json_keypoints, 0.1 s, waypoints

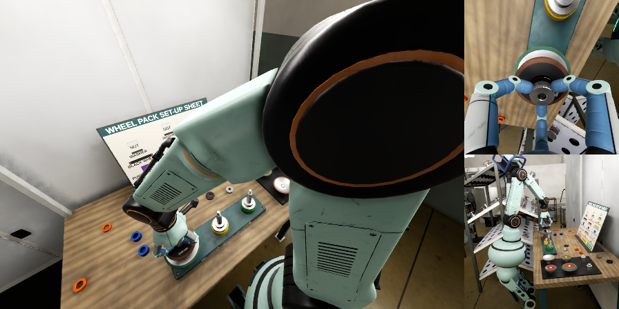R 273 200 998, 1 1 -100, -96 27 -1, 32, tips 0 -23 131, 22 12 132, -21 12 132. Base. Head -36 44. Camera 39 161 1536, 58 -43 -69, -59 -80 0
{"arm": {"points": [271.5, 198.3, 1117.9, 297.8, 192.5, 998.2, 247.9, 206.5, 997.8], "thumb": [0.0, -23.2, 131.5], "index": [21.6, 11.5, 132.0], "middle": [-20.7, 12.1, 132.0]}, "base": [0.0, 0.0, 0.000], "head": [-0.636, 0.765]}

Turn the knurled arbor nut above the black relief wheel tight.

{"arm": {"points": [271.3, 198.0, 1118.3, 285.8, 186.5, 998.2, 259.0, 212.0, 998.3], "thumb": [0.0, -7.2, 121.4], "index": [-2.4, -0.4, 114.0], "middle": [2.3, -1.9, 114.0]}, "base": [-0.6, 0.4, 0.000]}
